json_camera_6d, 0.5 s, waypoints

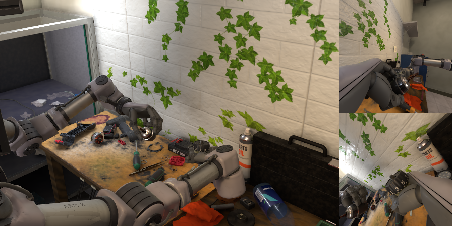R 53 131 1146, -84 -6 55, 54 -23 81, 1, tips 29 60 105, 26 108 122, 5 44 111, -11 54 122, -40 102 103. L -69 65 1181, 29 86 -42, -90 39 19, 36, tips 15 -21 124, 23 -72 125, 5 -71 125, -12 -42 56, -28 -39 51. Base. Camera 1462, -3 -90 -43
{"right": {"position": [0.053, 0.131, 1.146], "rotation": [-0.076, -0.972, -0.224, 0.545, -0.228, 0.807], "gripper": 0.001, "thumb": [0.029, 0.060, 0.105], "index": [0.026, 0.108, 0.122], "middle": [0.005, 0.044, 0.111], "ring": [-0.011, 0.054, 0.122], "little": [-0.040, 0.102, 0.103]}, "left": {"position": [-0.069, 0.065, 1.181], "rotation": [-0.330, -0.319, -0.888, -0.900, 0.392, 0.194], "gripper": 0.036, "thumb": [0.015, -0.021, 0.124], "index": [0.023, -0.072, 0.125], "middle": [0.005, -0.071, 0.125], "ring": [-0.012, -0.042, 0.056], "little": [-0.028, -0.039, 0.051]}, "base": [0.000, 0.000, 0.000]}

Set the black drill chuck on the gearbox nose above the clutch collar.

{"right": {"position": [0.053, 0.131, 1.146], "rotation": [-0.079, -0.972, -0.222, 0.545, -0.229, 0.807], "gripper": 0.000, "thumb": [0.028, 0.072, 0.093], "index": [0.026, 0.108, 0.122], "middle": [0.005, 0.040, 0.109], "ring": [-0.011, 0.054, 0.122], "little": [-0.040, 0.102, 0.104]}, "left": {"position": [-0.006, 0.026, 1.136], "rotation": [-0.089, -0.667, -0.739, -0.822, 0.468, -0.324], "gripper": 0.022, "thumb": [0.020, -0.061, 0.108], "index": [0.021, -0.051, 0.119], "middle": [0.005, -0.051, 0.117], "ring": [-0.011, -0.041, 0.057], "little": [-0.027, -0.039, 0.051]}, "base": [0.000, 0.000, 0.000]}
